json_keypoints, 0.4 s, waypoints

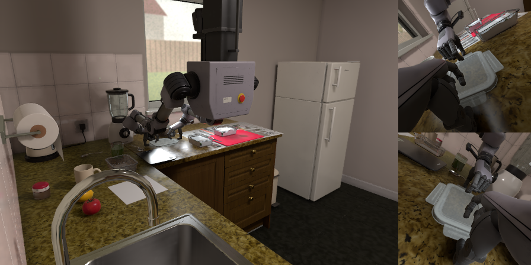R 595 -87 7, -7 22 -97, 18 96 21, 27, tips 15 17 109, 23 74 109, 5 43 75, -11 40 66, -27 38 59. L 597 85 7, -7 -22 -97, -16 97 -21, 27, tips 16 -17 109, 23 -74 109, 5 -44 74, -11 -40 66, -27 -38 60. Base. Camera -961 849 570, 77 -58 -27, -60 -80 0
{"right": {"points": [602.5, -113.7, 123.3, 590.3, -109.6, 1.7, 598.9, -64.5, 11.5], "thumb": [15.0, 17.0, 108.7], "index": [23.4, 74.4, 109.5], "middle": [5.0, 43.4, 74.7], "ring": [-11.3, 40.4, 66.3], "little": [-27.1, 37.7, 59.2]}, "left": {"points": [605.7, 111.1, 123.5, 593.0, 107.2, 1.9, 600.3, 61.8, 11.7], "thumb": [15.5, -17.0, 108.8], "index": [23.4, -74.3, 109.3], "middle": [5.0, -43.7, 74.3], "ring": [-11.3, -39.9, 66.5], "little": [-27.1, -37.7, 59.7]}, "base": [0.0, 0.0, 0.000]}

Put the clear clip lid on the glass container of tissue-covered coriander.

{"right": {"points": [602.4, -113.7, 157.2, 590.5, -108.0, 36.0, 598.5, -65.8, 45.1], "thumb": [16.0, 20.0, 108.7], "index": [23.7, 74.2, 109.5], "middle": [5.0, 43.5, 74.8], "ring": [-11.2, 40.4, 66.3], "little": [-27.1, 37.7, 58.9]}, "left": {"points": [605.4, 110.8, 156.9, 592.9, 105.4, 35.7, 599.8, 62.7, 44.9], "thumb": [15.7, -19.2, 108.7], "index": [23.2, -73.4, 109.3], "middle": [5.0, -44.2, 74.0], "ring": [-11.3, -39.4, 66.1], "little": [-27.1, -37.7, 59.8]}, "base": [-0.2, 0.2, 0.000]}
